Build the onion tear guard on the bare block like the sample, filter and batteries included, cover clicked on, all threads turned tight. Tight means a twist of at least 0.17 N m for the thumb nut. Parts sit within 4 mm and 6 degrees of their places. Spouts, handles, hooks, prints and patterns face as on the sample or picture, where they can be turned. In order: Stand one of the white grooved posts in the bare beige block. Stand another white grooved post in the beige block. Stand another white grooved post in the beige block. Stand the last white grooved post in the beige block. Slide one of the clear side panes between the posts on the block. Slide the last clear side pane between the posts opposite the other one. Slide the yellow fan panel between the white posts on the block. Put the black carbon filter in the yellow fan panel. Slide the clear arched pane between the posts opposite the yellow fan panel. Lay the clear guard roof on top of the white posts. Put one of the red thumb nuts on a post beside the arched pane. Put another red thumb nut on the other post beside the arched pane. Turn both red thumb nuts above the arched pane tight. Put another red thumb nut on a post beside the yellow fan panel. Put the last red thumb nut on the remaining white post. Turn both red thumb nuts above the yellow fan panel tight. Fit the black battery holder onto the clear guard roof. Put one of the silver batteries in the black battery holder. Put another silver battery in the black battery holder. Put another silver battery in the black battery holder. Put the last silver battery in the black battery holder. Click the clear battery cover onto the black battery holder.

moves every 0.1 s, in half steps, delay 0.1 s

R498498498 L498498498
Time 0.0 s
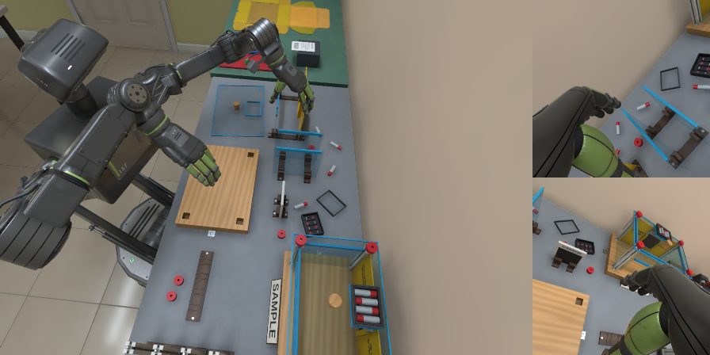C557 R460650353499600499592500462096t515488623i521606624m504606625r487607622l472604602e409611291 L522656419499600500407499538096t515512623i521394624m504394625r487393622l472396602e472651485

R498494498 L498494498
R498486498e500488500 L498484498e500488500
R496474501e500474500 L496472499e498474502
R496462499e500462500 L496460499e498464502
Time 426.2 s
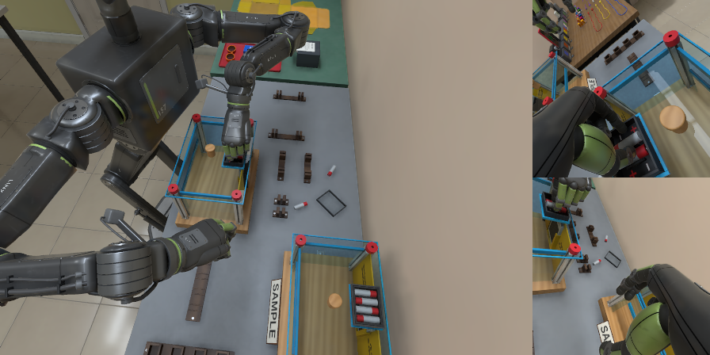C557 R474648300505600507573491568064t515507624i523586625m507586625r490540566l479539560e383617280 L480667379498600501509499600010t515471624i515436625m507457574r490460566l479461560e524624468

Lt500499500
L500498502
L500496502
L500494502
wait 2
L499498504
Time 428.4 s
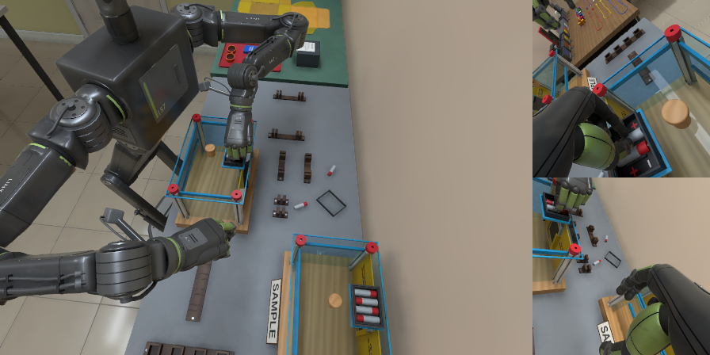C557 R474648300506600507573491568064t515507624i523586625m507586625r490540566l479539560e383617280 L481670380499600500509500600000t516460623i516443625m507457572r490460564l478460558e523625469

Lm500500499
L500520502
L500524502
L500530502
L500532502
hold
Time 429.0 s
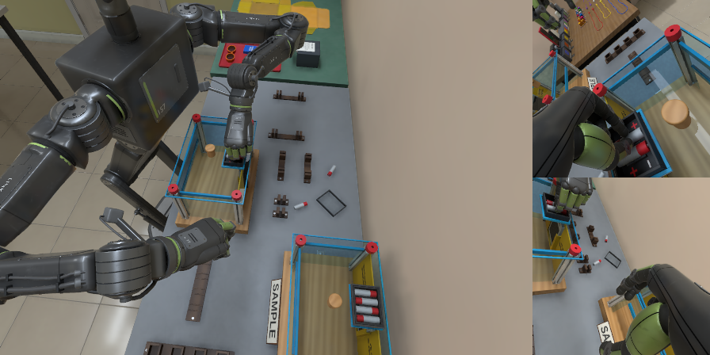C557 R474647300506600507573491568064t515507624i523586625m507586625r490540566l479539560e383617280 L481670379499600500509500600000t516460623i516443625m507457571r490459563l479460557e523626469

hold
L500518502
L502500502
L500478502
L500460502
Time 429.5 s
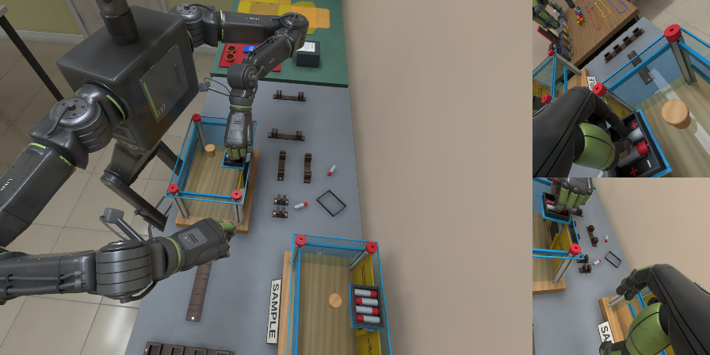C557 R474648300506600507573491568064t515507624i523586625m507586625r490540566l479539560e383617280 L481669379498600501509499600000t516461623i516444624m507457571r490459563l479460557e524625469

L499456504t500496499r500500499
L497468505i500504499m500500499l500500499e502474500
Lt499500501i499499502m500500504r500501503l500501503
L498494502t500499501
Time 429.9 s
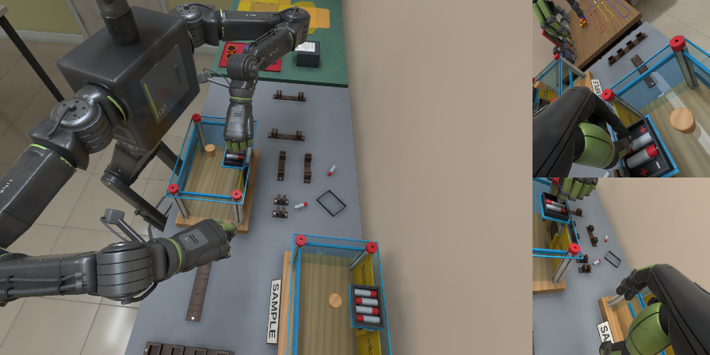C557 R474648299506600507573491568064t515507624i523586625m507586625r490540566l479539560e383617280 L482662379498600501509499600000t515459623i517447624m507457570r490459563l479460557e524620469

Lt500498501i500501501
Lt501498499i501504499
Lt502487495i503515495m500500498r500499498l500500498
Lt502478491i504522490m500500497r500500497
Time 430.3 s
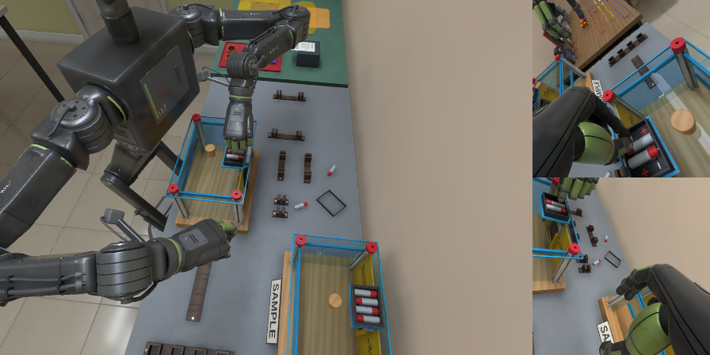C557 R474648299506600507573491568064t515507624i523586625m507586625r490540566l479539560e383617280 L482661379498600501509499600000t515459625i516446626m507457574r490460566l479461560e524619468

L501500504t501487496i502513495m500500497r500500497l501500497
Lt500497499i499503499m500500497r500500497l501499497
Lt501498499i500502499m500500497r500500497
Lm500500497r500500497l500500498
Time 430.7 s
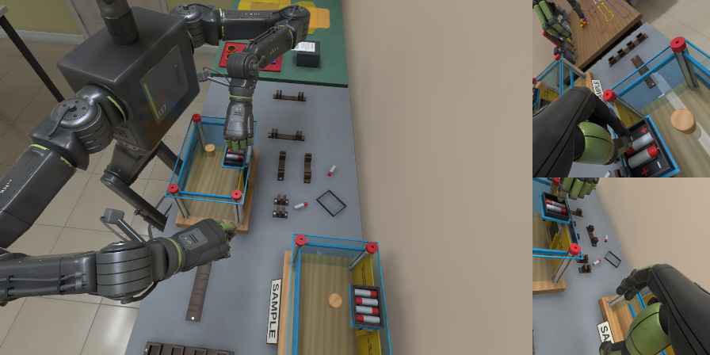C557 R474648300506600507573491568064t515507624i523586625m507586625r490540566l479539560e383617280 L482661379498600501509499600000t515458624i517448626m507457571r490460562l479461556e524620469

Lm500500497r500499498l500499498
Lm500500499l500499499
Lr499499500 B500498506
Ll500500501 B501494521
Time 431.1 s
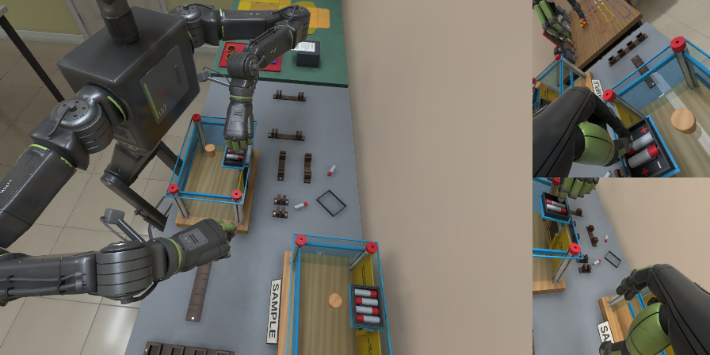C557 R474648300505600507573491568064t515507624i523586625m507586625r490540566l479539560e383617280 L482662379498600501509499600000t515458624i517447625m507457567r490459560l479459554e524620469

B503490539
B504486554
B504484562
B505483564
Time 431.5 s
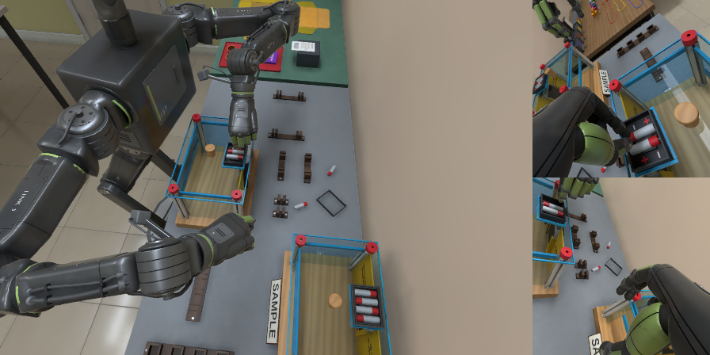C557 R487648303505600507564491577064t515507624i523586625m507586625r490540566l479539560e396617274 L485662383498600501496499600000t515458624i517447625m507457568r490459560l478459555e517620475

Lt500497499 B505484559
B503487549
B502491534
B501496515
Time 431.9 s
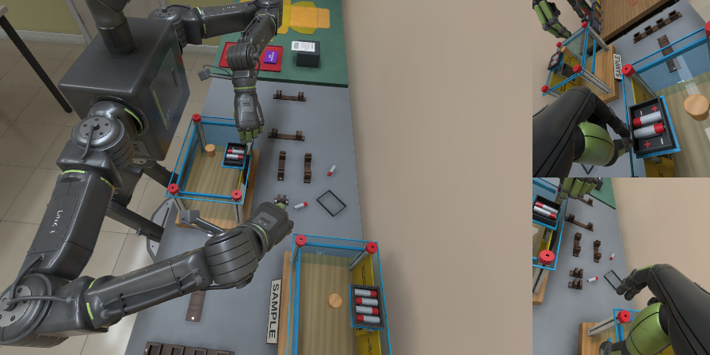C557 R504648310503600508550491586064t515507624i523586625m507586625r490540566l479539560e420617266 L488662388498600501480499598000t514458624i517447625m507457568r490459560l478459555e504620486

hold
hold
L515510505500494500500t500499499i500502500m500500501r500500501 B500500501
L538524506500488500500t500505499i499496500m500500503r500500502l501501502
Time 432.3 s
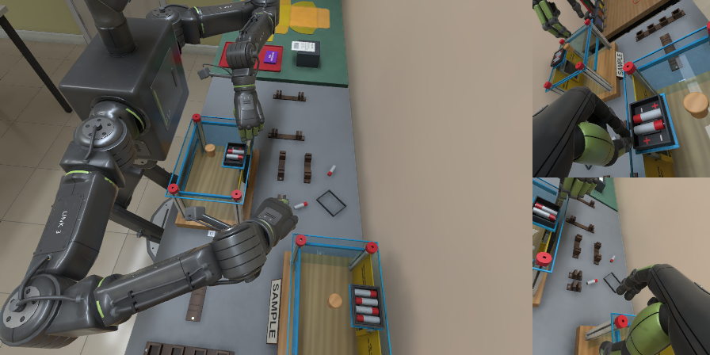C557 R505647311503600508549492587064t515507624i523586625m507586625r490540566l479539560e424617265 L488662389498600500478499598000t514458624i517447625m507457568r490459560l478459555e501620487

L561538510500484500500t500512500i498489500m500500505r500499503l501502503
L577546513500480498500t500514500i498487500m500500506r500499503l500501504
L585552516500476498500t500510501m500500502r500500502l500501503
L586552516500474498500m500500502r500500502l500500502
